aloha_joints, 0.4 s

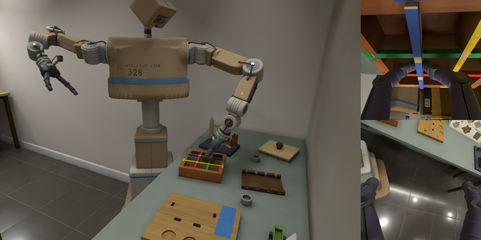R joints 67 131 -66 140 -35 37 137, 228 -368 382, 46 58 -67, 89 -33 32, 126, tips 0 -74 146, 0 74 147. L joints 76 49 -122 93 -41 16 -69, 273 273 51, -23 -42 -88, 92 -38 -5, 2, tips 0 8 145, 0 -11 145. Torso joints 616. Base. Camera 1258 63 596, -94 8 -33, 8 100 1
[1.325, 0.863, -2.127, 1.627, -0.709, 0.285, -1.211, 0.01, 0.000, 0.008, 0.145, 0.000, -0.011, 0.145, 1.165, 2.293, -1.155, 2.450, -0.605, 0.653, 2.398, 1.00, 0.000, -0.074, 0.146, 0.000, 0.074, 0.147, 0.616, 0.000, 0.000, 0.000]

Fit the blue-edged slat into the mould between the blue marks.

[1.302, 0.849, -2.128, 1.598, -0.694, 0.287, -1.222, 0.00, 0.000, 0.001, 0.141, 0.000, 0.001, 0.140, 1.164, 2.292, -1.154, 2.450, -0.605, 0.653, 2.399, 1.00, 0.000, -0.074, 0.146, 0.000, 0.074, 0.147, 0.616, 0.000, 0.000, 0.000]
